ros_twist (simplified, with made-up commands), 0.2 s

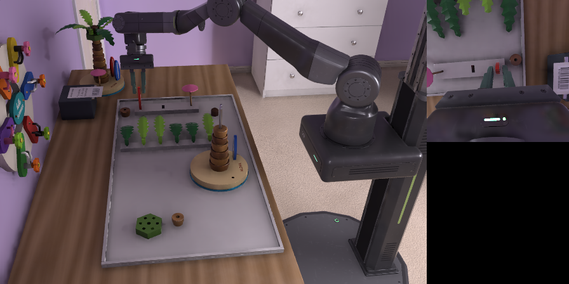R 697 -312 90, 0 38 -93, 100 0 0, 20. Base. Camera 625 1091 838, -11 -81 -57, -99 12 2

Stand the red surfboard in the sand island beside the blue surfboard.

twist: {linear: {x: -0.003, y: 0.018, z: -0.045}, angular: {x: 0.00, y: 0.00, z: 0.00}}
gripper: {position: 0.020}
cmd_vel: {linear: {x: 0.000, y: 0.000}, angular: {z: 0.00}}
